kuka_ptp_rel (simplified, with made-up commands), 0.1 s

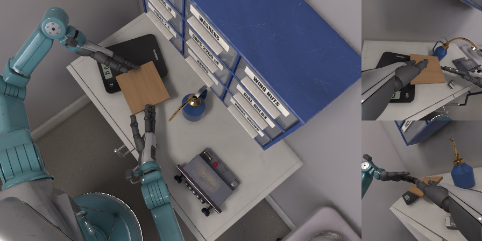R joints 66 0 -73 100 -132 39 -101, 378 262 79, -53 76 -39, 83 56 -4, 49, tips 69 88 86, 34 145 94, 5 159 95. L joints -3 58 52 108 105 -100 42, 386 418 118, -19 -81 -56, -88 -11 46, 48, tips 68 -88 86, 34 -145 95, 6 -156 99. Torso joints 140. Camera 442 -3 1084, 10 22 -97, 92 -40 0

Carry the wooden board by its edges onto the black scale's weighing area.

R: PTP_REL {A1 3.70, A2 -3.76, A3 -3.56, A4 -6.45, A5 2.52, A6 -4.11, A7 0.42}
R: GRIP(46.3)
L: PTP_REL {A1 0.31, A2 0.95, A3 -0.31, A4 -5.01, A5 -0.45, A6 -0.50, A7 -3.25}
L: GRIP(33.0)
